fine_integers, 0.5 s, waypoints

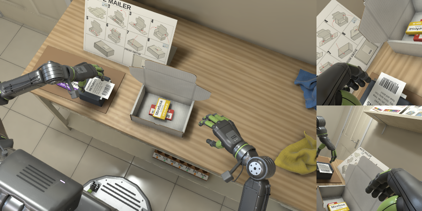R 458 -267 1084, 8 53 -84, 53 69 48, 50, tips 15 14 124, 21 79 125, 4 79 125, -13 79 122, -27 82 109. L 469 235 947, 1 0 -100, -92 40 -1, 76, tips 15 -1 125, 21 -92 125, 4 -93 125, -12 -93 122, -27 -91 109. Base. Camera 126 -263 2058, 32 18 -93, 48 -88 0
45767,-26720,108367,-8498,-28126,-8459,5039,1528,1406,12429,2095,7949,12533,395,7941,12518,-1254,7950,12174,-2747,8195,10917,46887,23541,94651,-17123,26226,-81,7620,1487,-118,12475,2119,-9215,12546,384,-9262,12539,-1249,-9257,12175,-2708,-9066,10861,0,0,0

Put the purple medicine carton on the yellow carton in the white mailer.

45744,-26667,108376,-8500,-28124,-8458,4944,1535,1409,12429,2092,7954,12533,399,7946,12514,-1251,7966,12176,-2740,8212,10914,45524,36009,90659,-22150,22192,12,7635,1474,-135,12476,2113,-9291,12521,389,-9287,12542,-1245,-9264,12173,-2791,-9487,10715,-6,-14,1
